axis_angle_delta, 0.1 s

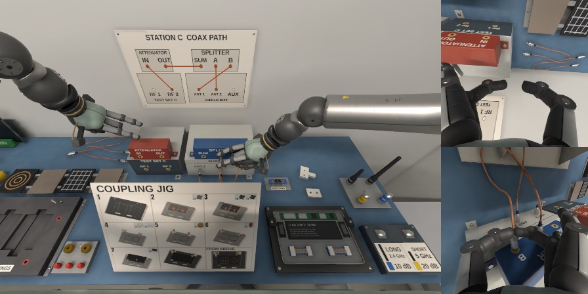R 502 -61 121, 1 56 -83, -4 83 56, 0, tips 0 -10 129, 23 79 145, 0 6 131, -23 79 145. L 560 373 237, 37 0 -93, 0 100 0, 22, tips 0 21 129, 23 -101 131, 0 -19 130, -23 -102 129. Base. Head 0 49. Camera 131 1 650, 66 0 -75, 0 -100 0

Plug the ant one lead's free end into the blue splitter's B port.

right position: 0.6 -0.2 0.3; rotation: 0.42 -0.59 -0.68 0.5; thumb: 0.0 2.1 -1.7; index: 0.0 0.0 0.0; middle: 0.0 -3.1 -2.9; ring: 0.0 0.0 0.0
left position: 0.1 0.0 -0.1; rotation: -0.33 0.93 -0.12 0.1; gripper: 2.2; thumb: 0.0 0.0 0.0; index: 0.0 -0.2 -0.2; middle: 0.0 0.0 0.0; ring: 0.0 -0.1 0.0
base: 0.0 0.0 0.0
